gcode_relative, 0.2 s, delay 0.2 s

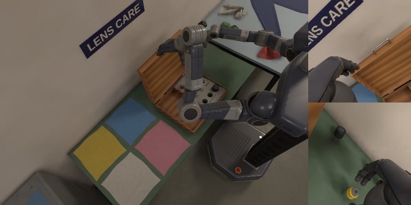R 669 -186 53, 0 0 -100, 97 26 0, 43, tips 15 18 124, 24 76 126, 6 76 125, -10 40 66, -21 39 60. L 519 244 486, 0 0 -100, -100 0 0, 96, tips 15 12 123, 21 -106 124, 4 -106 125, -13 -107 122, -28 -104 102. Base. Camera 104 732 1224, 39 -29 -87, -75 -66 -11

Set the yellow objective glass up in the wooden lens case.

T1 G91 G1 X0.1 Y0.1 Z-4.1 A0.0 B0.0 C0.0 S43.4
